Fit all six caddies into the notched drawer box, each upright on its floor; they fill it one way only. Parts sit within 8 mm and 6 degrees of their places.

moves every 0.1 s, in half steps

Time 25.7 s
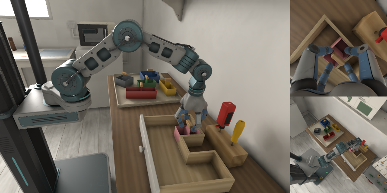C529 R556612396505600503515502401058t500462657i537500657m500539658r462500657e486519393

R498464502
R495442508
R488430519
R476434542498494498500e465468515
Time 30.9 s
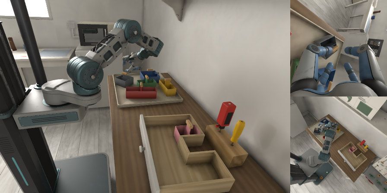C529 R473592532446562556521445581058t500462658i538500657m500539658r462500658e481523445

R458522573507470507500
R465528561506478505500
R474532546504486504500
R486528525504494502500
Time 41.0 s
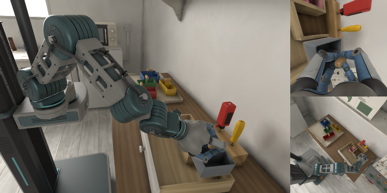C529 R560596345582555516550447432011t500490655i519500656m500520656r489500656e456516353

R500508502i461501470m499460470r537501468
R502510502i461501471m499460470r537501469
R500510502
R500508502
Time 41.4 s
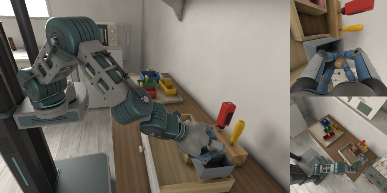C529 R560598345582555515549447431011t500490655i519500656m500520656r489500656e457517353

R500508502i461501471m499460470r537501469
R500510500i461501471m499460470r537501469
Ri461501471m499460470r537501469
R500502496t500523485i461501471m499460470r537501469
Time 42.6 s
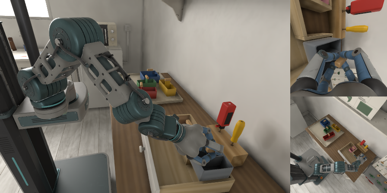C529 R560602346583555511548441436011t500490656i519500656m500520656r489500656e458517354

Ri461501471m499460470r537501469
Ri461501471m499460470r537501469
Ri461501471m499460470r537501469
R500502500i461501471m499460470r537501469
R500514502i461501471m499460470r537501469
R500526502i461501471m499460470r537501469
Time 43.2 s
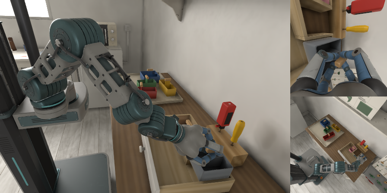C529 R560603346583555511548441436011t500490656i519500656m500520656r489500656e459518354

R502534502i461501471m499460470r537501469
R504534502i461501471m499460470r537501469
R504534502i461501471m499460470r537501469
R504532500i461501471m499460470r537501469
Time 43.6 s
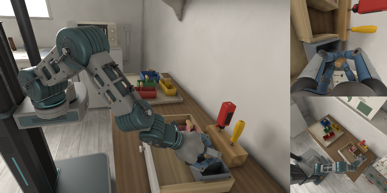C529 R561611347583555511548441436011t500490656i519500656m500520656r489500656e462522353

R504524500i461501471m499460470r537501469
R502518502i461501471m499460470r537501469
R500514502t500522485i461501470m499460469r537501468
R500512500i461502470m499460469r537501468
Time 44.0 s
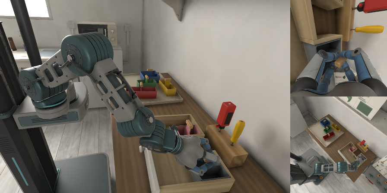C529 R561615347583555511548441436011t500490656i519500656m500520656r489500656e464525352

R500508500i461502470m499460469r537501468
Ri461502470m499460469r537501468
R498502502500500502500i461502470m499460469r537501468
Ri461502470m499460469r537501468
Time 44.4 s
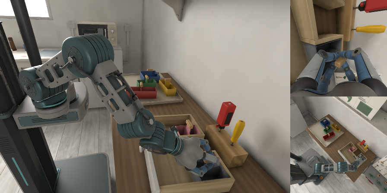C529 R561616346583555511548441436011t500490655i519500656m500520656r489500656e464526352

Ri461502470m499460469r537501468
Ri461502470m499460469r537502468
Rt500520487i464502474m499463473r534501472
Rt500509495i482501491m499482491r517501490
R500500500t500499500i501500500m500501500r499500500
Rt500497500i503500500m500503500r497500500
R500498500t500496500i504500500m500504500r496500500
Rt500483500i513500500m500513500r484500500
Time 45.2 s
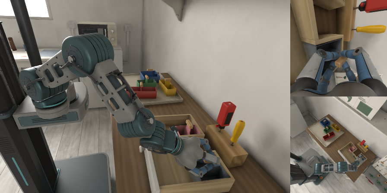C529 R561616347582556511549441436020t500485656i524500657m500524657r485500656e464526352

R500496500t500480501i515500500m500515500r481500500
R500496500t500485501i510500501m500512501r485500501
R500496500t500495501i501500501m500501501r494500501
Ri496500501m500495501
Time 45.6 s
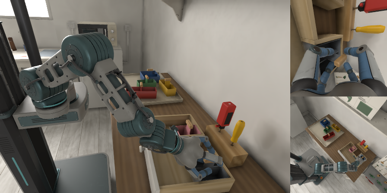C529 R561615347582556511549441436048t500468657i534500658m500536658r469500657e464525352

Ri496500500m500494500
Rt500501500
hold
hold
R500480500
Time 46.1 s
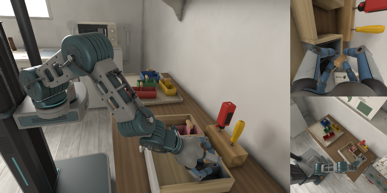C529 R561615347582556511549441436042t500469657i531500658m500531657r469500657e464525352

R500458500
R500432500
R499414506
R500412526e463446533
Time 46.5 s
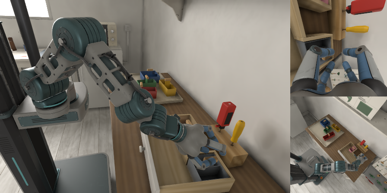C529 R561600347582556511548441436042t500470657i531500658m500531657r469500657e459517355

R497424554e466450543
R495452582e477456554
R493476600500500502500
R494492612500498504500
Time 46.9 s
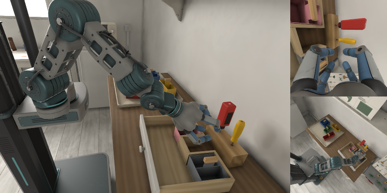C529 R560591365582556511549441436042t500470657i531500658m500531657r469500657e454508366

R494496612500498504500
R492498612500498504500
R492500612499498506500
R494498614499496506500
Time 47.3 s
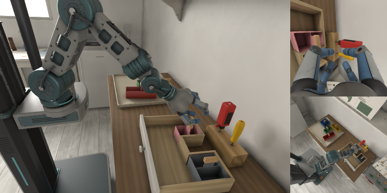C529 R558591389580559513552443437042t500470657i531500658m500531657r469500657e454502378

R494500612497496506500
R492500612497498506500
R492500612499498506500e505494557
R492500612499498506500e503496554
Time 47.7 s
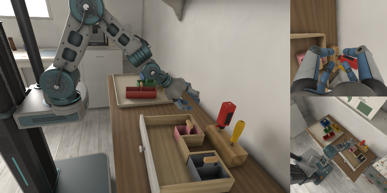C529 R556591412577562514556445438042t500470657i531500658m500531657r469500657e455500391

R492498610499498506500
R492498614499498506500
R492500614497496506500
R492500612
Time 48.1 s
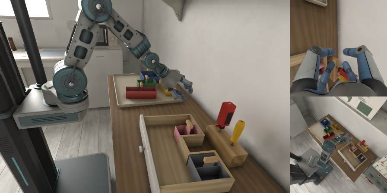C529 R554591435574565515560446440042t500470657i531500658m500531657r469500657e457499403

R494500612500498504500
R492500612499498506500
R492500612497496506500
R492498612497496506500
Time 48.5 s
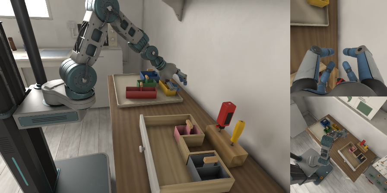C529 R552591459571568516563448442042t500470657i531500658m500531657r469500657e460500416

R492498612499498506500
R492500612500498504500
R492500612500498504500e512520567
R492500612500498504500e512524567
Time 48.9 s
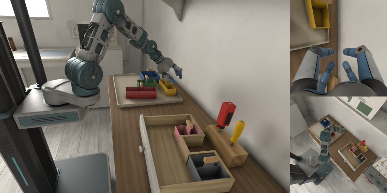C529 R550591483568571517566451443042t500470657i531500658m500531657r469500657e463503431

R492500610498498504500
R492502612498496504500
R492506614
R492512610500498502500
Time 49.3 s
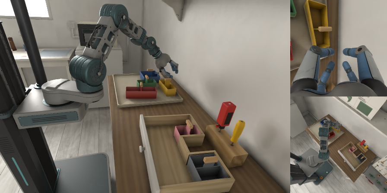C529 R549592506566573517568452445042t500470657i531500658m500531657r469500657e465508447

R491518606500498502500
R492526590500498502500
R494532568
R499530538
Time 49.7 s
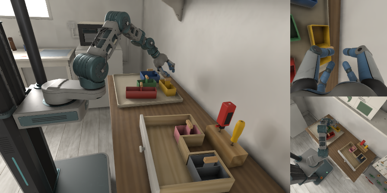C529 R547598523565574517569452446042t500470657i531500658m500531657r469500657e467515462

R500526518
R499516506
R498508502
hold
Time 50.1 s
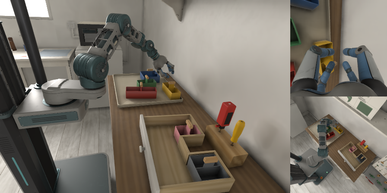C529 R547601525565574517569452446042t500470657i531500658m500531657r469500657e467518465

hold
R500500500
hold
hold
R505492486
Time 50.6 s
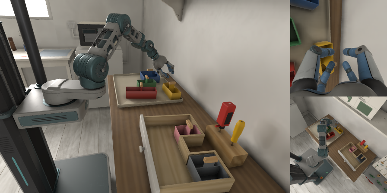C529 R547601525565574517569452446042t500470657i531500658m500531657r469500657e467518465

R511484469
R518486449
R523496440
R521506448
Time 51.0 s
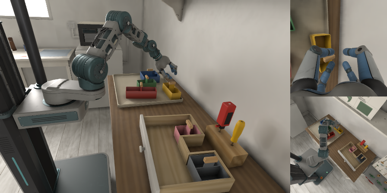C529 R551599514565574517569452446042t500470657i531500658m500531657r469500657e469515458

R513510461
R506510480
R503508492
hold
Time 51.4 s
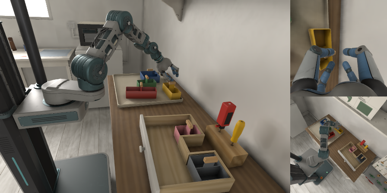C529 R552601510565574517569452446042t500470657i531500658m500531657r469500657e470514455

hold
R500500500
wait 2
R500518500
R498538498
R500554498
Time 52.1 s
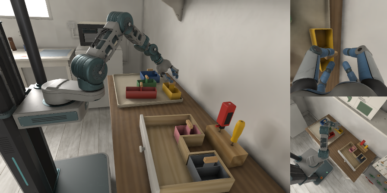C529 R552605510565574517569452446042t500470657i531500658m500531657r469500657e471516456

R500558498
R500548500e507528507
R498532500
R498516500
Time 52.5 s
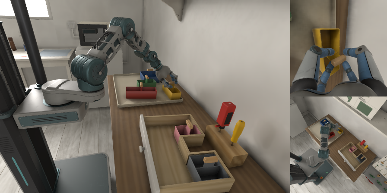C529 R552614510565574517569452446042t500470657i531500658m500531657r469500657e473522458

hold
hold
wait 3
Rt500504500i495500500m500495500r505500500
hold
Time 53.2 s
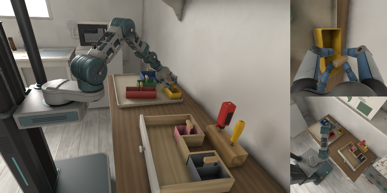C529 R552615510565574517569452446041t500470657i530500658m500530657r470500657e473522459

Rt500504500i495500500m500495500r505500500
Rt500504500i495500500m500495500r505500500
Rt500504500i495500500m500495500r505500500
R500500500t500504500i495500500m500500499r505500500
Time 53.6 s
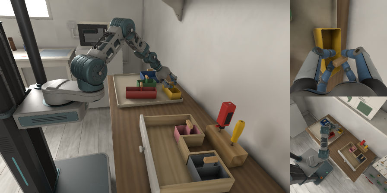C529 R552615510565574517569452446030t500476657i524500658m500525658r476500657e473522459

Rt500504500i495500500m500501500r505500500
Rt500504500i494500500r505500500
Rt500504500i500500499m500501500r505500500
Rt500505500i501500499r505500500
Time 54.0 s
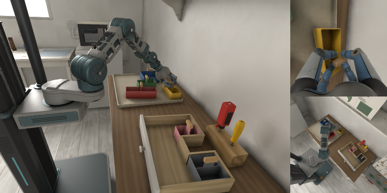C529 R552615510565574518569452446026t500481657i521500658m500526658r482500657e473522459

Rt500505500r505500500
Rt500505500r501500500
Rt500505500
Rt500505500
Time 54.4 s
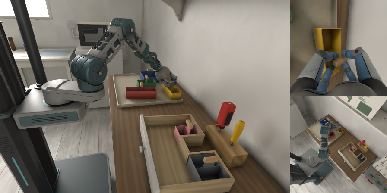C529 R552615510565574517569452446021t500487658i522500657m500526657r484500658e473522459

Rt500505497i491500496m500491496r511500495
Rt500515490i475500486m500474487r527500483
Rt500524482i462500474m500461475r540500469
Rt500525481i461500471m500461473r541500467
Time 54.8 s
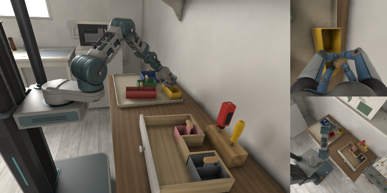C529 R552615510565574517569452446012t500490655i519500656m500521656r488500656e473522459

Rt500524483m500463474r539500468
R500500500
Rt500523484r538500469
hold
R500500500502500502500
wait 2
